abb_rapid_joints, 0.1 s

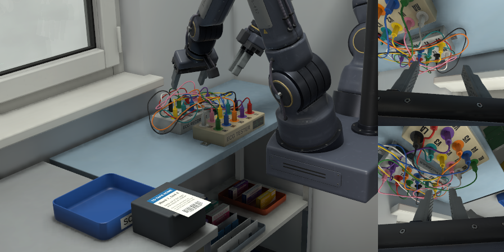R joints 1 19 21 126 -21 14 -18, 414 -44 181, 36 45 -82, -78 63 1, 25. L joints -15 15 -7 127 -27 8 0, 452 127 181, 52 -28 -81, 47 88 0, 70. Torso joints 520. Base. Camera -616 1417 707, 59 -72 -36, -78 -63 -3
T_ROB_R: MoveAbsJ [0.8,19.1,20.7,126.4,-20.8,13.8,-18.2], vmax, fine, tool0;
T_ROB_R: g_MoveTo 25.3;
T_ROB_L: MoveAbsJ [-15.2,14.8,-7.2,127.3,-27.0,7.9,0.4], vmax, fine, tool0;
T_ROB_L: g_MoveTo 70.0;
Set_torso [520.0];
Set_base [0.0,0.0,0.0];

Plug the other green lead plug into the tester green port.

T_ROB_R: MoveAbsJ [-0.8,16.1,13.2,127.2,-22.2,11.9,-12.6], vmax, fine, tool0;
T_ROB_R: g_MoveTo 65.3;
T_ROB_L: MoveAbsJ [-15.3,14.8,-7.3,127.3,-27.0,7.9,0.5], vmax, fine, tool0;
Set_base [-0.1,-0.2,0.0];
